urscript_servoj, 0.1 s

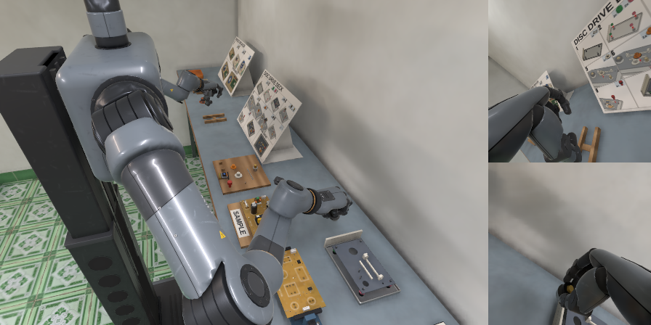R joints 21 65 -65 115 -24 -47 104, 542 -178 121, 39 10 -92, 92 0 39, 19, tips 17 29 123, 25 64 124, 6 65 125, -14 43 56. L joints -55 68 12 112 -12 -36 97, 359 619 150, 20 28 -94, -74 -59 -33, 20, tips 17 -21 108, 26 -71 109, 6 -44 74, -13 -40 66. Torso joints 770. Base. Camera 132 -642 714, 23 77 -60, 96 -29 0
servoj([0.3601, 1.1393, -1.1325, 2.0008, -0.4194, -0.8159, 1.8109]) # right
rq_move(204) # right
set_thumb([0.017, 0.029, 0.123]) # right
set_index([0.025, 0.064, 0.124]) # right
set_middle([0.006, 0.065, 0.125]) # right
set_ring([-0.014, 0.043, 0.056]) # right
servoj([-0.9629, 1.1857, 0.2082, 1.9462, -0.2112, -0.6337, 1.6878]) # left
rq_move(203) # left
set_thumb([0.017, -0.021, 0.108]) # left
set_index([0.026, -0.071, 0.109]) # left
set_middle([0.006, -0.044, 0.074]) # left
set_ring([-0.013, -0.040, 0.066]) # left
set_torso([0.770])
set_base([0.000, 0.000, 0.0000])

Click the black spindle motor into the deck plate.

servoj([0.4080, 1.1924, -1.1265, 1.9608, -0.2381, -0.8087, 1.7390]) # right
rq_move(244) # right
set_thumb([0.019, 0.048, 0.117]) # right
set_index([0.024, 0.056, 0.122]) # right
set_middle([0.006, 0.054, 0.121]) # right
set_ring([-0.013, 0.042, 0.057]) # right
servoj([-0.9635, 1.1859, 0.2090, 1.9465, -0.2103, -0.6338, 1.6876]) # left
rq_move(201) # left
set_thumb([0.017, -0.022, 0.108]) # left
set_middle([0.006, -0.044, 0.075]) # left
set_ring([-0.013, -0.041, 0.066]) # left
set_base([0.000, 0.000, 0.0003])
